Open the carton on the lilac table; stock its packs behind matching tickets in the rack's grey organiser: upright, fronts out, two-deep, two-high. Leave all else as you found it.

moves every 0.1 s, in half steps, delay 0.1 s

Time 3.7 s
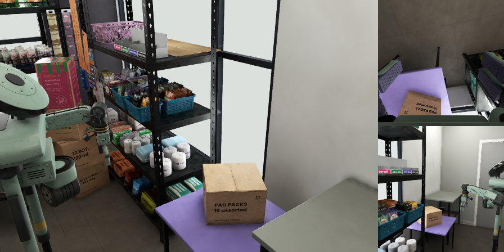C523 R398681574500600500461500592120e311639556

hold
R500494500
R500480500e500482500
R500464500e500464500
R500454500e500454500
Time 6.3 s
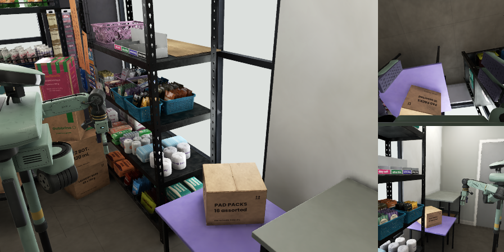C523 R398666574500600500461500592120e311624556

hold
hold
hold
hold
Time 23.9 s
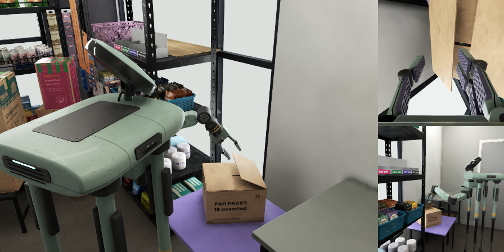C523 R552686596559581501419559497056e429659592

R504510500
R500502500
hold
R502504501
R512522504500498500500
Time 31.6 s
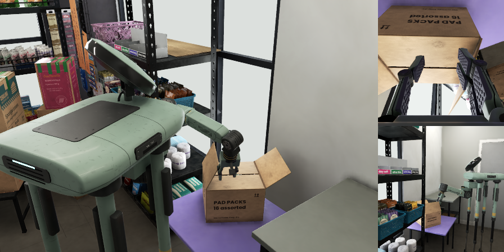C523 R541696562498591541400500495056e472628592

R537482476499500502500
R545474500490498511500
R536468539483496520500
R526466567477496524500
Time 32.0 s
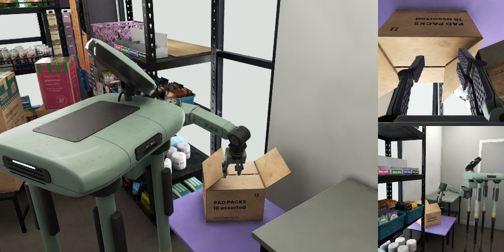C523 R547691561493593536400495494056e478626591

R516470580476494526500
R510470586475494528500e508488493
R508468585477494528500e522484488
R508468585477494527500e536490487
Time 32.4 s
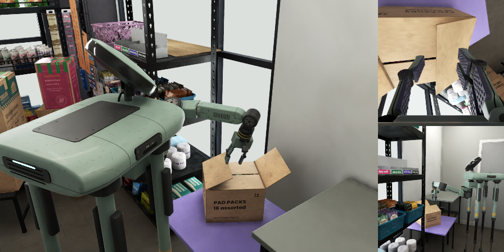C523 R551684578473595518404474493056e479626590

R508474582477496527500e545488482
R503494578479496523500e548492481
R497520563484496519500e540504487
R491540540491496513500e522514496
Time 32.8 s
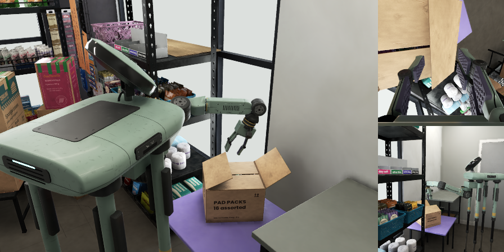C523 R552682596454589499411454496056e490624586

R489544517
R492530503
hold
hold
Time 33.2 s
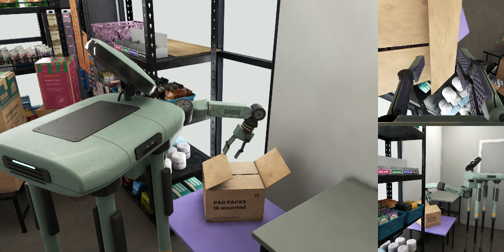C523 R550688598452587497413452496056e490627587

hold
R489524504500502500500
R479546505
R476550503500502500500
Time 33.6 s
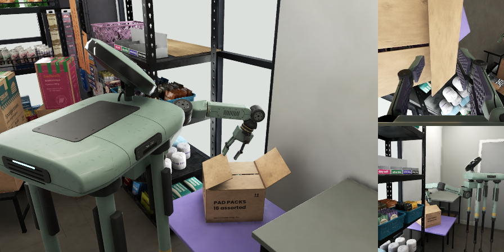C523 R548693599452587498413452497056e488629588

R479542501500502500500
R480538499
R481534502
R479520501
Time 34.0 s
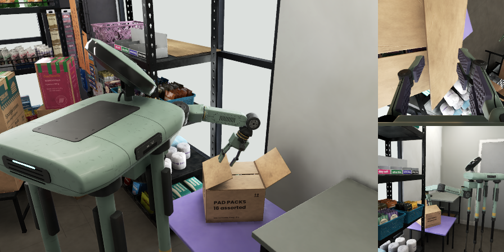C523 R544700599452587499413452497056e485631590

R476504499
R471478499
R467460499
R458450499
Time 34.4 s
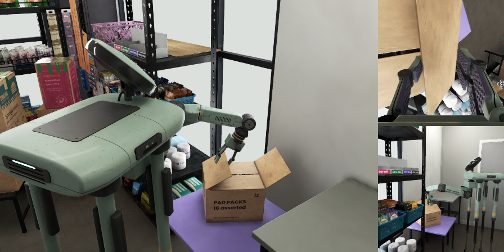C523 R538699599452588499413452497056e481630591

R449450499499500497500
R438452498500500496500
R427456499499500493500
R413464499499500493500
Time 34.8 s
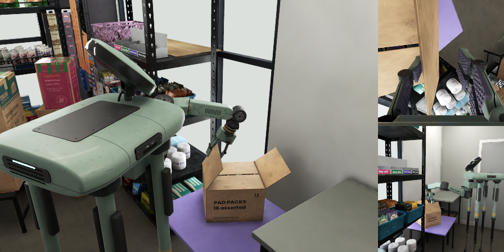C523 R527689598454589499411454498056e468623591

R407478498499500493500e396468483
R403494498499498493500
R403510496499498493500
R407528498499500493500
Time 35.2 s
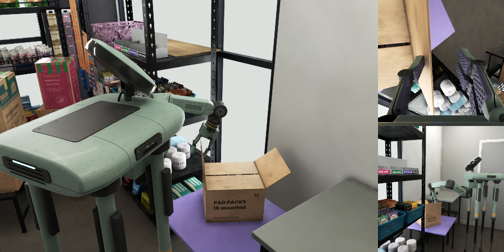C523 R507685598460592499408460497056e445616588

R411542498499500493500
R422558499499500493500
R434568498499500493500
R449572499498500495500
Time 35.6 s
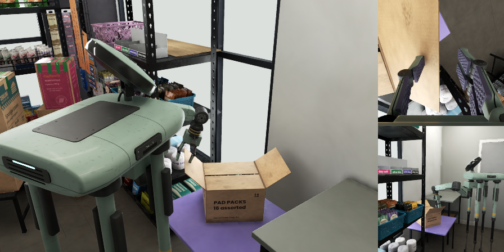C523 R487698597466594499406466497056e421621582

R464568500500500496500
R479554498
R489534499501500498500
R500496500
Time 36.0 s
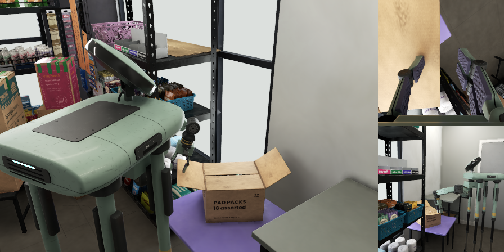C523 R482709597469595499405469497056e415627582

R506462501
R515428501
R524410501499500497500
R549420500496500496500
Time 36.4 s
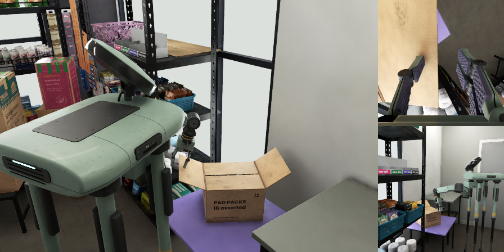C523 R484698597469595499405469497056e416623580

R574450500493498492500
R599482499492498489500
R606508498490498488500
R608518499490498488500e578524537
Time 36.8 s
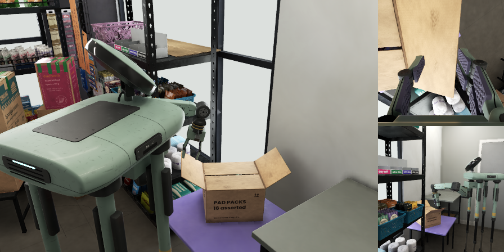C523 R504690597476597493403476498056e430622586

R610520500489498486500e578526533
R613520499490498484500
R613520499490498484500
R610520500492498485500
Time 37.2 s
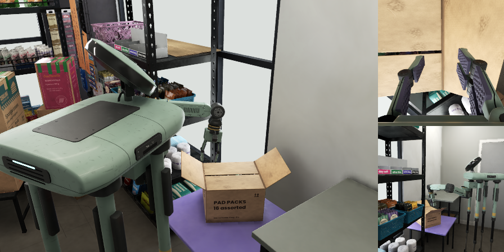C523 R525694597485598486401484498056e443626592

R611520498492500485500
R608522499492500485500
R606526498490498484500
R585542496493498487500
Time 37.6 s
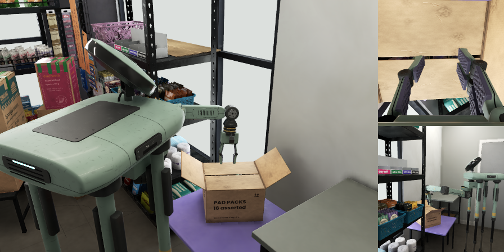C523 R551699596496597478400496498056e464637595

R561558495496498491500
R534560495
R513552496499500497500
R504530496
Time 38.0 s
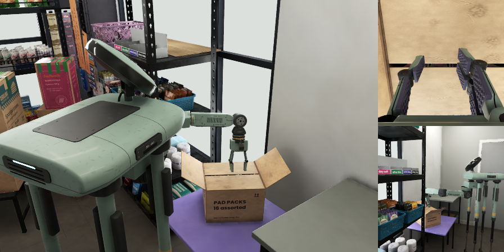C523 R560711595500597475400499497056e471645596

R501512498501500498500
hold
hold
R499500502
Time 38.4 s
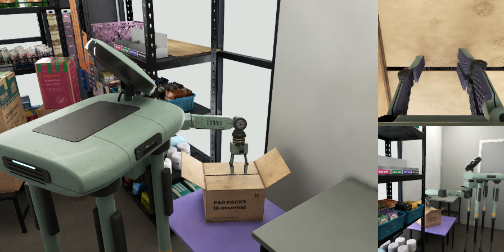C523 R560712595501597476400500497056e471645596

hold
hold
R499500502
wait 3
R500502500
R499506497
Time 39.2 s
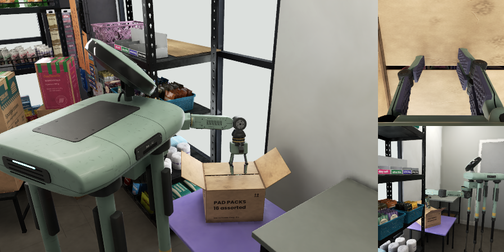C523 R560712595501597476400500497056e470645596

R499510497
R500510500
R500510500
R500510500
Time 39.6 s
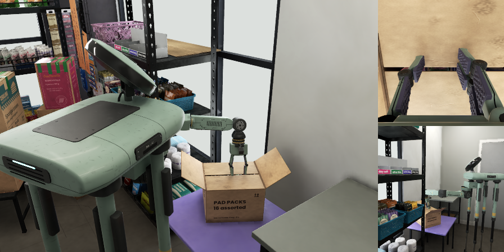C523 R560714595501597476400500497056e470646596

R500510500
R500510500
R500510500
R500510500
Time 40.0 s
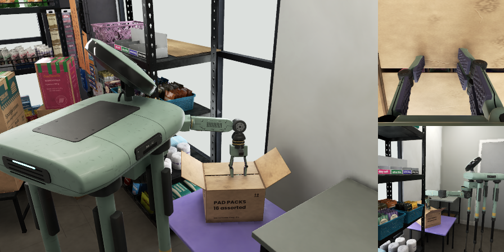C523 R560716595501597476400500497056e471647596

R500500500
hold
hold
hold
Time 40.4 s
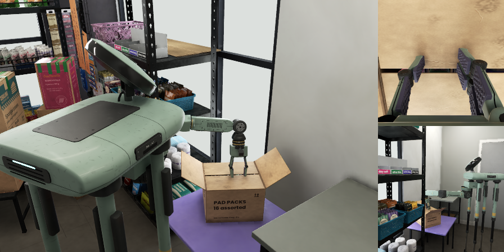C523 R560716595500597476400500497056e471647596

hold
hold
R498500504
R499500506
R500500509
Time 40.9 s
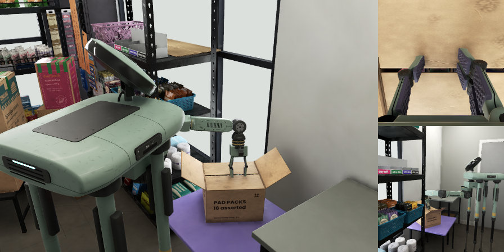C523 R560716595501597476400500497056e470647596

R501500507
R501500507
R502498505
R501488507
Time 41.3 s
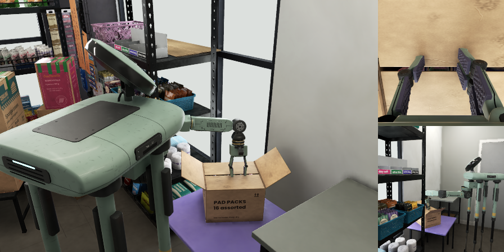C523 R560716596500597475400500497056e471648596

R501474507
R500464509
R498460513
R498458517
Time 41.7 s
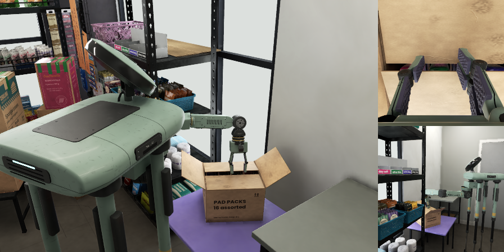C523 R560710597501597475400500497056e471646596

R500454522504500500500
R500452527511500501500
R498452535516500499500
R498452544521502499500
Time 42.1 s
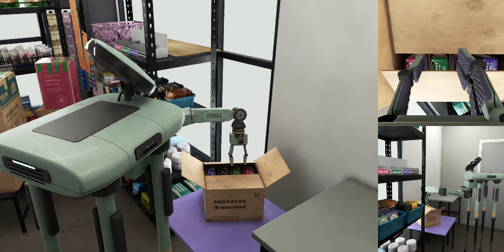C523 R560701601500598480400500497056e471640595

R498452557524502501500
R498456571527500500500
R498466580527500500500
R499480591527500500500
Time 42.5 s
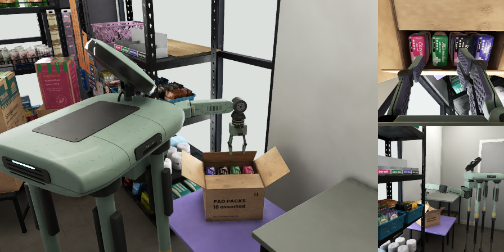C523 R559689615500600499400500497056e472631593

R499498596524500501500
R499518594522502500500
R499534589521502497500
R500554583521502497500
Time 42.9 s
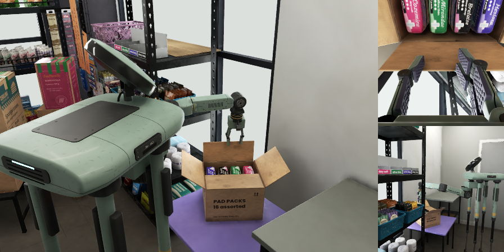C523 R558689636498599517400499497056e475630592

R503568573519502498500
R503580564519500498500
R498568557520500497500
R497562541517500497500
